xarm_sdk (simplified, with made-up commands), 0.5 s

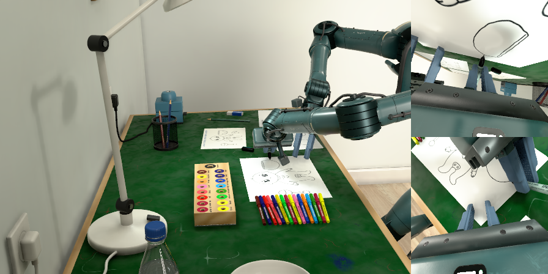R 411 -74 16, 28 50 -82, 86 -50 0, 26. L 506 -94 29, 5 -77 -64, 100 6 -1, 10. Base. Camera 624 1404 594, 5 -94 -33, -100 -3 -4
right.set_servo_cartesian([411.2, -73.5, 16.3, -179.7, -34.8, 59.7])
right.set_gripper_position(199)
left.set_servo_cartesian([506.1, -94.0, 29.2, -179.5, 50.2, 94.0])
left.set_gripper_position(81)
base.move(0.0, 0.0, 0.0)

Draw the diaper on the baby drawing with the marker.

right.set_servo_cartesian([410.8, -74.2, 13.4, -179.5, -34.5, 59.5])
left.set_servo_cartesian([510.2, -82.8, 25.3, -179.4, 50.2, 94.2])
left.set_gripper_position(0)
